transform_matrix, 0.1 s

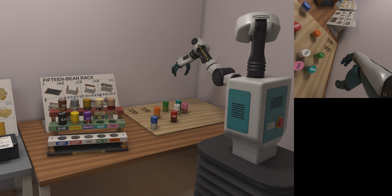R 740 -313 258, 43 -20 -88, 42 91 0, 56, tips 15 11 124, 24 82 125, 6 82 125, -10 40 66, -21 39 59. Base. Camera -556 951 612, 76 -59 -28, -60 -80 4
matrix: -0.799 0.421 0.428 0.740 0.370 0.907 -0.201 -0.313 -0.473 -0.002 -0.881 0.258; gripper: 0.056; thumb: 0.015 0.011 0.124; index: 0.024 0.082 0.125; middle: 0.006 0.082 0.125; ring: -0.010 0.040 0.066; little: -0.021 0.039 0.059
base: 0.000 0.000 0.000

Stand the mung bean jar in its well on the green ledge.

matrix: -0.799 0.423 0.428 0.740 0.372 0.906 -0.201 -0.315 -0.473 -0.002 -0.881 0.257; middle: 0.006 0.083 0.125; little: -0.022 0.039 0.059
